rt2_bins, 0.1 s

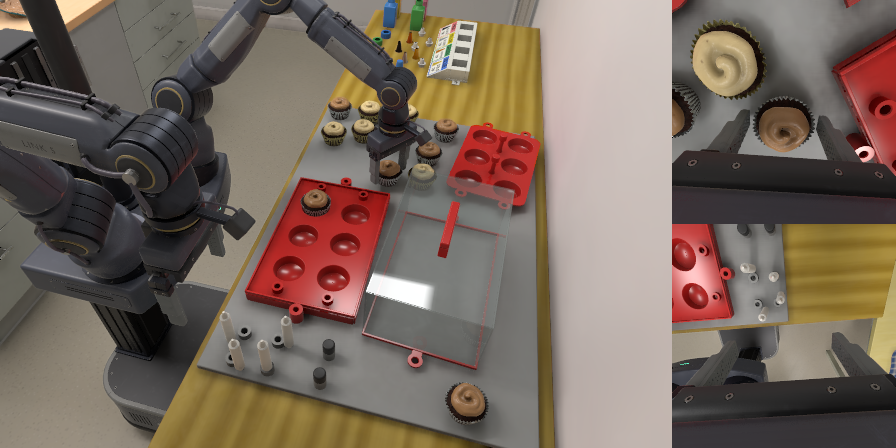R 379 -327 264, 0 0 -100, 0 -100 0, 110. L 555 234 43, 0 0 -100, -61 -79 0, 78. Base. Camera 665 -670 800, -18 67 -72, 97 26 0

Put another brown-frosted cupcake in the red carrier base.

0 128 128 128 128 128 128 0 128 128 128 128 128 128 113 128 128 128
